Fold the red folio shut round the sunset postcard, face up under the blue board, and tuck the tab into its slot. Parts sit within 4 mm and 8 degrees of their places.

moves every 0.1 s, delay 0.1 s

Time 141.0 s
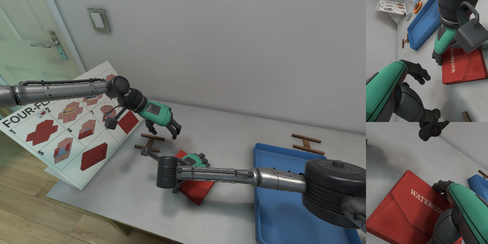C544 R504636323501600502561498579096t515471613i521616617m504617619r487614618l472610598e570575283 L481605348506598519401503517056t515488625i524417626m506417626r490460566l479461560e400533288 E504538

Rt501500500i500497502m500498501r500498501l500498501 L492467500493482505500t500497500i500504500m500503500
Rt500498499i500496502 L491467500493482505500m500502500
Rt499498499 L489470500492482505500t500497499i500503499m500503499r500500498l500499498
L487471502493482506500t500499500i500501500m500501500r499500500l500499500
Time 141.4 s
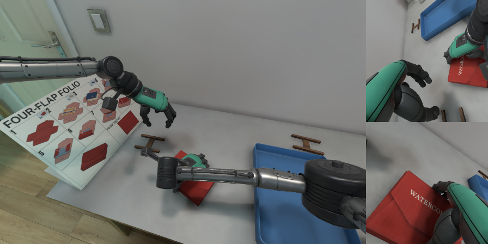C544 R504636323501600502561497579096t516473614i521616618m504615619r487613618l472608600e570575283 L478592347495600509400496491045t515483625i524423626m506423626r490460566l479461560e399523286 E504538

Rr500498501 L485472502493482506500i500499500
L484473502493482505500r500500501l500500501e499479492
L483476502495481503500
L482478503496481502500
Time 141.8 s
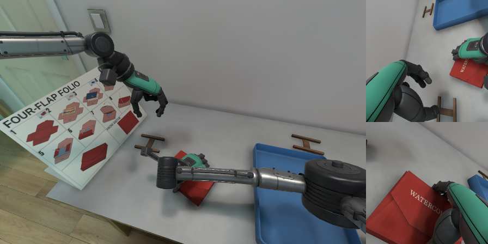C544 R504636323501600502561497579096t515473614i521616618m504615620r487613619l472608600e570575283 L471580347488599497406487467044t515483624i524424625m506424626r490460566l478460559e398515283 E504538

L481480503497481502500
L479481503497480502500
L478482503498480502500e491497489
R501501501 L477482504498481502500
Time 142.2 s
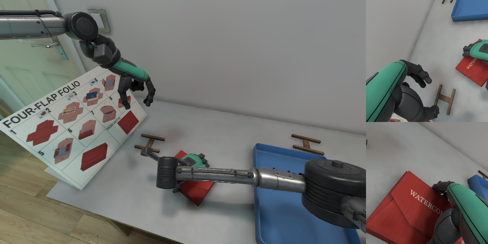C544 R504636323501600502561497579096t515473614i521616618m504615620r487613619l472608600e570575283 L464572348488599488419483443044t515483625i524423625m506424626r490460566l478461560e395510278 E504538

R504501508499497500500 L475484504498481502500
R508501515499494500500 L474485505497480502500
R511501519499493500500 L474485505497480502500e493501492
R512501520500493501500 L474485506497481502500e493503493
